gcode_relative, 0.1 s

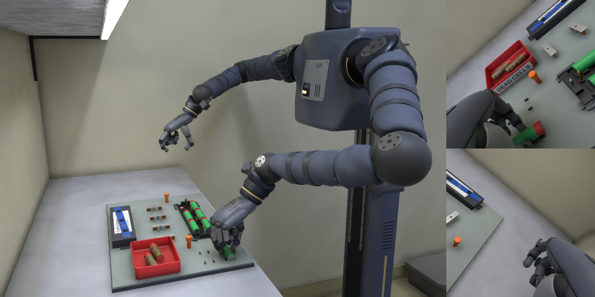R 460 -356 154, 0 0 -100, 100 -1 0, 37, tips 15 11 113, 15 83 114, 7 44 74, -10 40 66, -21 39 60. L 448 160 28, -1 1 -100, -100 0 1, 5, tips 15 -32 124, 16 -60 125, 6 -44 71, -10 -40 62, -21 -39 56. Base. Camera 716 955 477, -30 -92 -23, -95 31 -1

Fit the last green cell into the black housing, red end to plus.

T1 G91 G1 X0.0 Y0.0 Z0.0 A0.0 B0.0 C0.0 S37.6
T2 G91 G1 X0.0 Y0.0 Z0.0 A0.0 B0.0 C0.0 S0.0
T2 M100 (middle) 0.0 -0.1 -1.1
T2 M100 (ring) 0.0 0.0 -1.0
